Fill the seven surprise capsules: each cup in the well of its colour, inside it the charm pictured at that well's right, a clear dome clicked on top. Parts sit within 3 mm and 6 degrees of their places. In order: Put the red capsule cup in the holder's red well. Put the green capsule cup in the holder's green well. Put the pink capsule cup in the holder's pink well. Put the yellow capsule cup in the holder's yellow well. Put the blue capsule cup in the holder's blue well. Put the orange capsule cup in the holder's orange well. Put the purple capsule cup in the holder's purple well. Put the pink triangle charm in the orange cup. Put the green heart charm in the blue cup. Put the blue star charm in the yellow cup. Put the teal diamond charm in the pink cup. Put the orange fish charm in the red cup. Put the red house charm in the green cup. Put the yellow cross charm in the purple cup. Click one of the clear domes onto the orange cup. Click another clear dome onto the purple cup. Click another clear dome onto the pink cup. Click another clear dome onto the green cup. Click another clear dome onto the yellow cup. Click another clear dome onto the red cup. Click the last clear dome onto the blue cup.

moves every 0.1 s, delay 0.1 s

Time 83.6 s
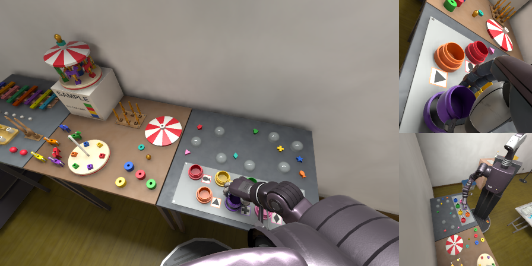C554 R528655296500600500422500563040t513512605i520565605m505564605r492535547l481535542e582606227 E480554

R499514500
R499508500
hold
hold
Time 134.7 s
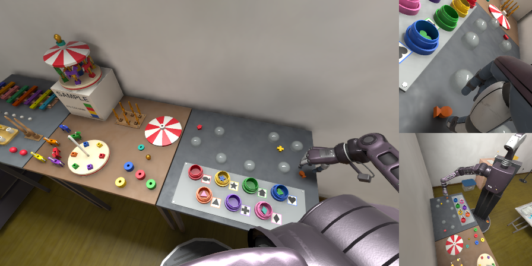C554 R596655323500600500404500529021t512516604i513562606m505537563r492534556l482533550e603585260 E480554

R499526500t500505500i500494500
R499520501t500504500i500493500
R499511500t500504500i500494500
Rt500504500i501493500
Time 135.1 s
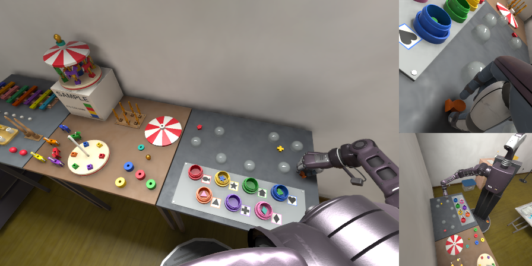C554 R596664323499600500403499526011t513522604i513554606m505537563r492534556l482533550e599590264 E480554

R499500499500500499500t500504500i501493500
Rt500504500i501493500
Rt500504499i501495498m500500499r500500499
Rt501509497i502491496m500500497r500500498l500500498
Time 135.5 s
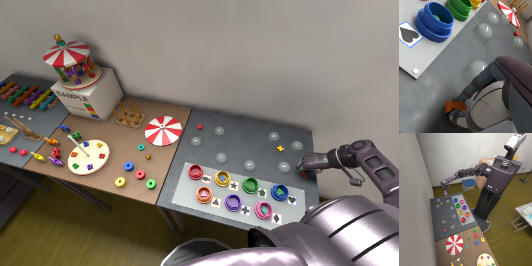C554 R596665323500600500403500526006t513524605i513549607m505537563r492534556l482533550e599591264 E480554

Rt501510497r500500497l501500498
Rt501512497i501490497m500500497
Rt501509498i501491497m500500497r500500498l501501498
Rt500506499i500493498r500500498l500500498
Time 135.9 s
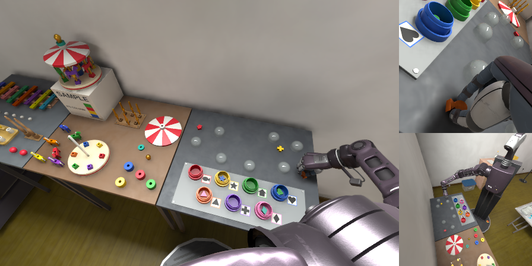C554 R596665322500600500403500526005t513526604i513549606m506537559r492534553l483533548e599591264 E480554

Rt500505499m500500497r500500498l500500498
R498492500500499500500m500500499r500501498l500500498
R496479500500498500500i501494498l500501499
R488468500500496500500
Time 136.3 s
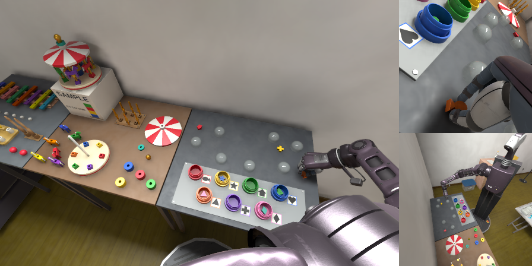C554 R596663322500600500403500525006t513525605i513549606m506537556r492534551l482533546e599591264 E480554

R474466500500494500500
R459473500500491500500e509485495
R447484500500490500500t500507498i501493498e504492501
R441494500500490500500t500508498i501492498e499499507
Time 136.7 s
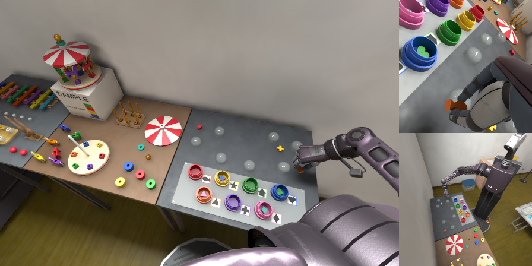C554 R585652323501600500401501516006t513525605i513549606m506537557r492535550l482534546e604584261 E480554

R438499501500490501500t500509497i501491497m500500499r500500499l500500499e495505512
R439500501500490501500t501510498i502490497m500500498r500501499
R438500501500490501500t501510497i502489496r500501498l500501498
R438500501500490501500m500500498
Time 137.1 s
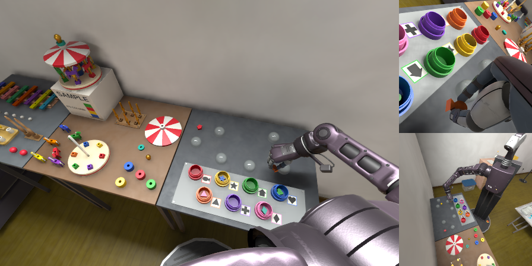C554 R562651323501600500400501503005t513525605i513549606m506537555r492535549l482534545e603584265 E480554

R439500501500490501500m500501498r500501498
R439500500500490500500
R439499501500490500500
R439499501500490500500
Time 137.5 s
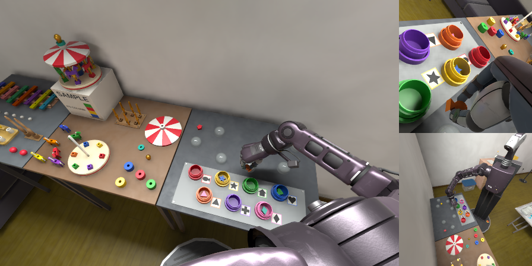C554 R538651323501600500401501489005t513525604i514548606m506538553r492536547l482535543e596592273 E480554

R438499501500490501500t500509498i501491497e468521527
R439500500500490501500t500508498i501492497e469514531
R439500500500490501500t500507499i501493498m500499501r500499501l500500501e466510533
R442501500500490500500t500509498i501492498e465507532
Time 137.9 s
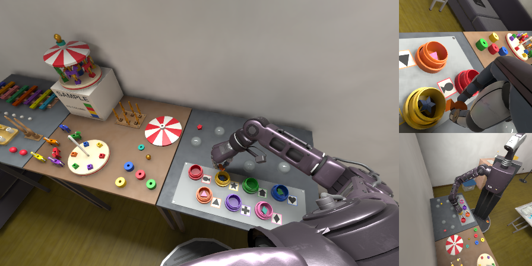C554 R514651323500600500403500475006t513525605i513548606m506538553r492536547l482535543e584600283 E480554

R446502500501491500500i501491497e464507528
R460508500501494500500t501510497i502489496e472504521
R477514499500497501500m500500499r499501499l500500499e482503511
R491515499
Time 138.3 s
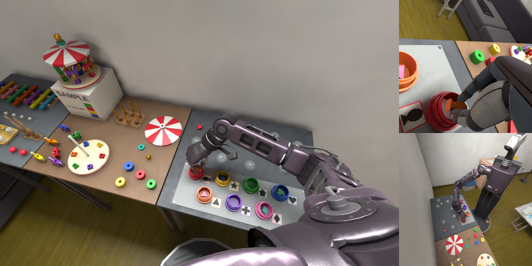C554 R496653323501600500406501465005t513525605i513548606m506537554r492535548l482535544e571603294 E480554

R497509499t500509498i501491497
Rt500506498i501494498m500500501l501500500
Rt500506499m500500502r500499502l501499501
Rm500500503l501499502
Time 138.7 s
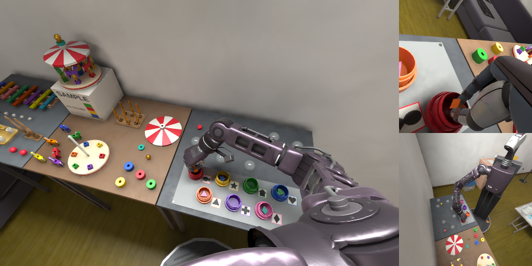C554 R495657323500600500406500465001t513527604i514545605m506537554r491536548l482535543e568603295 E480554

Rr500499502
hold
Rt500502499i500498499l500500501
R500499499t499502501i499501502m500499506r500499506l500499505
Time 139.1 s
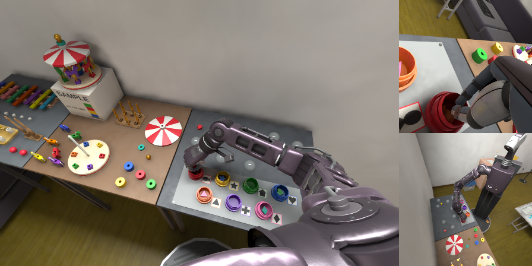C554 R495657323500600500406500465000t513530604i514542604m506537556r491535550l482534545e568603295 E480554

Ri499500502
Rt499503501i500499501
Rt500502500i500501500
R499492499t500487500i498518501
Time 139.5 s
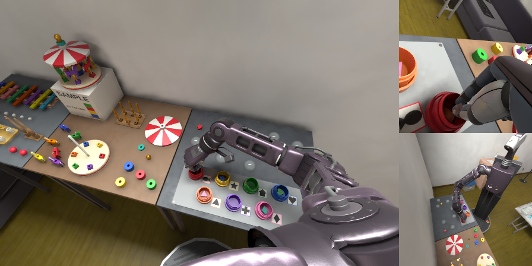C554 R495656323500600500406500465000t512532605i514543606m506536562r491534556l482533550e568603295 E480554

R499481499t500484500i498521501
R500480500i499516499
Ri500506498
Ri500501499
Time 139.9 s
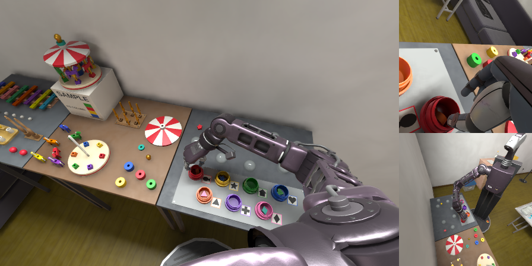C554 R495651323500600500406500465018t512518605i512561606m506536562r491534556l482533550e570602296 E480554

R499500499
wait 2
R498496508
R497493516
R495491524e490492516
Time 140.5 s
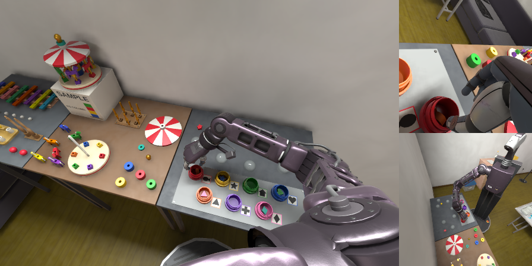C554 R495650323500600500406500465020t512516605i512562605m506536562r491534556l482533550e569601297 E480554

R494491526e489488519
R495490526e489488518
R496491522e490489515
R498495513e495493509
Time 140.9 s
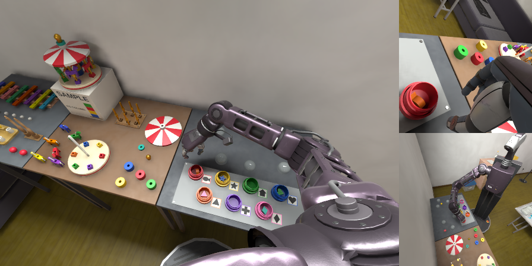C554 R493647333500600500406500465020t512516605i512562605m506536562r491534556l482533550e565598303 E480554

R499498505
hold
hold
R502503485500503499500t500501500
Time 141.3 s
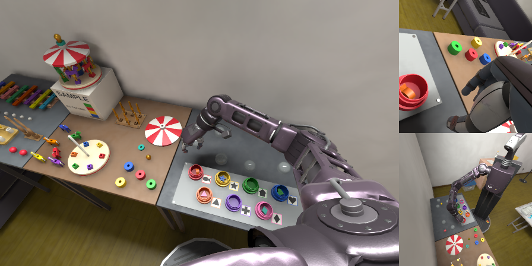C554 R493646337500600500406500465020t512516605i512562605m506536562r491534556l482533550e563596305 E480554

R505506472500505499500
R507508463501506500500
R507507465501506500500
R504505476
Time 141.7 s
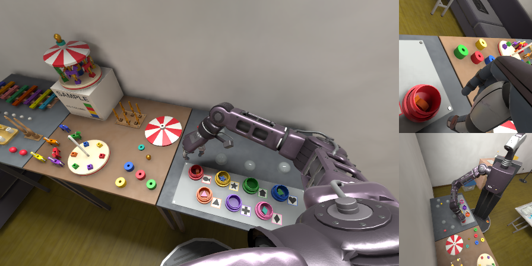C554 R495648329501600500405501470019t512517605i512562605m506536562r491534556l482533550e569597301 E480554

hold
hold
hold
hold
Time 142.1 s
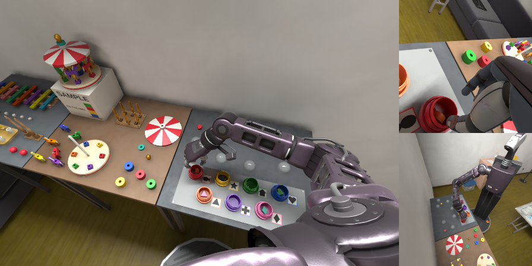C554 R496649323501600501404501473019t512517605i512562605m506536562r491534556l482533550e573598298 E480554

R514511508
R525522515
R523526513
R510521505
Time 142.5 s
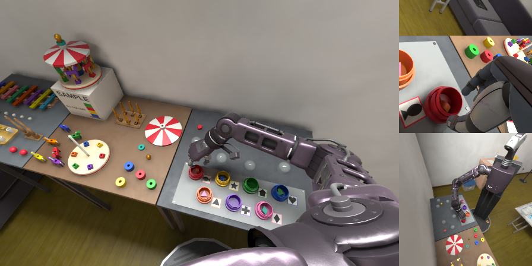C554 R501653326501600500404501473019t512517605i512562605m506536562r491534556l482533550e575597297 E480554

R501515500500500500500
R498510499
R498506498
R498504497
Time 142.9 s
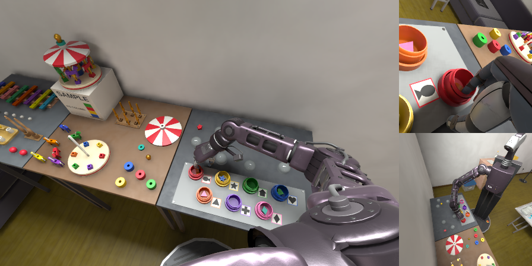C554 R503660327500600500404500473019t512517605i512562605m506536562r491534556l482533550e574599296 E480554

R498503496
R497501496
Ri501500500
R499499497
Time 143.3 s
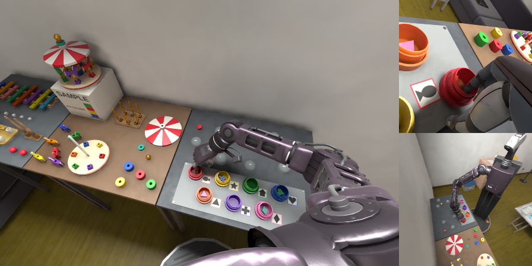C554 R502661327500600500404500473019t512517605i512561605m506536562r491534556l482533550e573600295 E480554

R500489497
R498478496
R487470493
R477471489
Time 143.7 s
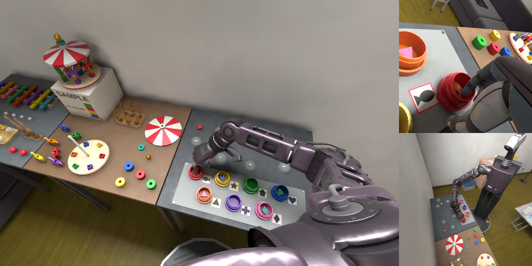C554 R502657326500600500404500473019t512517605i513561605m506536562r491534556l482533550e574598296 E480554

R480481491
R490491495
hold
hold
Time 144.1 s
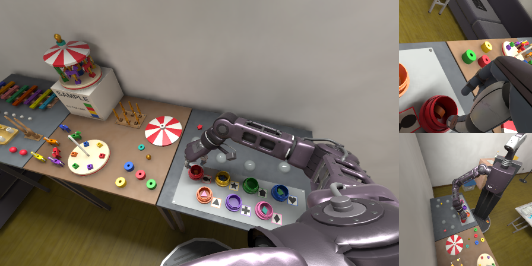C554 R496649323501600500404501473019t512517605i513561605m506536562r491534556l482533550e573598298 E480554

hold
R510512496
R520523493
R518527494
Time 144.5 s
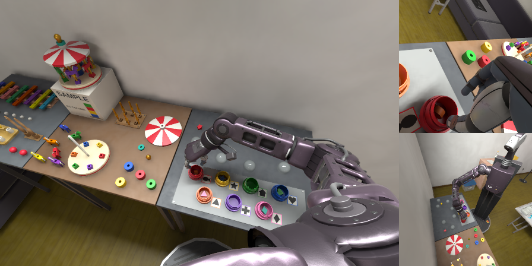C554 R497650323500600500404500473019t512517605i513561605m506536562r491534556l482533550e574598297 E480554

R508522497
R500516499
R499511500
R499507501
